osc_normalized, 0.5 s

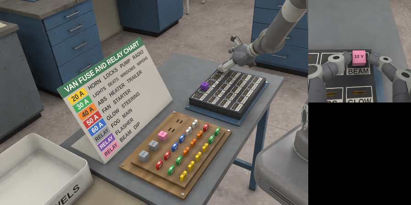R 697 -282 54, 74 17 -65, 26 -96 4, 30, tips 0 -28 175, 30 105 171, 0 26 177, -30 105 171. Camera -207 689 799, 69 -43 -58, -58 -81 -9

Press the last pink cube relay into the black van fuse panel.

[-0.088, 0.262, 0.250, -0.101, 0.039, 0.155, 0.56, 0.000, 0.000, 0.000, 0.000, 0.076, -0.054, 0.000, 0.002, 0.007, 0.000, 0.074, -0.056]
